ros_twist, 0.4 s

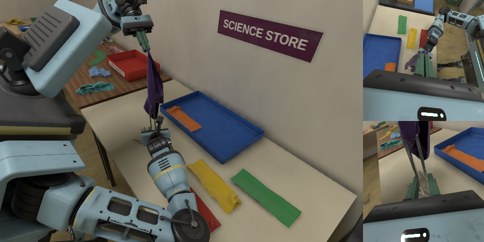R 493 -41 120, 43 83 -36, 89 -47 -1, 22. L 527 19 460, -14 -74 -65, -98 18 1, 2. Base. Camera 119 -638 714, 53 58 -62, 75 -66 2

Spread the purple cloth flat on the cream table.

right_twist: {linear: {x: -0.014, y: -0.018, z: 0.011}, angular: {x: -0.21, y: 0.09, z: 0.10}}
right_gripper: {position: 0.014}
left_twist: {linear: {x: 0.013, y: 0.054, z: -0.106}, angular: {x: -0.04, y: -0.02, z: -0.05}}
left_gripper: {position: 0.000}
cmd_vel: {linear: {x: 0.000, y: 0.000}, angular: {z: 0.000}}
